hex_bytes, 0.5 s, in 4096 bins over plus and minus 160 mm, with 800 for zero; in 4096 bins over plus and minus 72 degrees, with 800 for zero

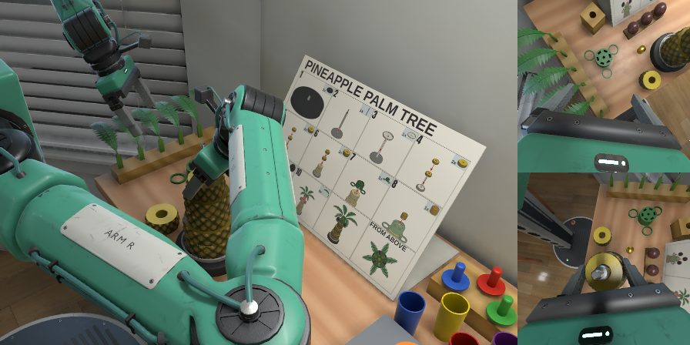R -96 551 684, -44 85 30, 56 0 83, 69. L -252 563 925, 40 92 -3, -7 0 -100, 110. Camera 727, 0 61 79, 100 0 0

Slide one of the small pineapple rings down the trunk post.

7FE8047F88018058023F57FD808804800800800000
